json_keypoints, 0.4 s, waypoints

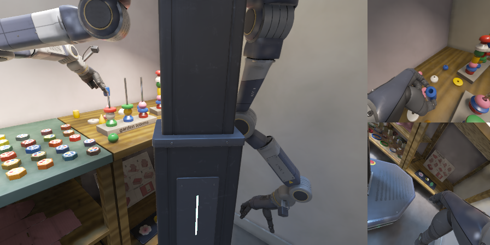R 103 -289 547, 0 0 -100, 65 76 0, 96, tips 15 -12 123, 21 106 124, 4 106 125, -13 107 122, -28 104 102. L 507 374 1011, 14 -51 -85, -97 -25 -1, 16, tips 15 -24 124, 15 -65 125, 7 -45 62, -10 -43 56, -22 -42 51. Base. Camera -475 50 1172, 94 -7 -32, -7 -100 1
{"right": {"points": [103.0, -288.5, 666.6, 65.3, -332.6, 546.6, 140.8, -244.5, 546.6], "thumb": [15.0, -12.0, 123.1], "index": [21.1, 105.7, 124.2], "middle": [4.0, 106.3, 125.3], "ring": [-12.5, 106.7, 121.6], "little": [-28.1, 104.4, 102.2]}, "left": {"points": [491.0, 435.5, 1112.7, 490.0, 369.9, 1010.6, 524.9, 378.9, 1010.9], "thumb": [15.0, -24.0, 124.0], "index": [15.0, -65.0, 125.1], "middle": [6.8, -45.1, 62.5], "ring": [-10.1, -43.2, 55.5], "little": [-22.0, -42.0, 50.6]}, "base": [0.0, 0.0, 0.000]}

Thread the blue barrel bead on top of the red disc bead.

{"right": {"points": [103.0, -288.4, 666.7, 65.3, -332.5, 546.7, 140.8, -244.5, 546.7]}, "left": {"points": [474.4, 408.6, 1131.6, 460.7, 345.9, 1029.7, 481.4, 344.6, 1029.8], "thumb": [15.0, -38.0, 121.0], "index": [16.7, -50.9, 121.1], "middle": [6.8, -45.2, 62.4], "ring": [-10.2, -43.4, 55.4], "little": [-21.7, -42.0, 50.5]}}
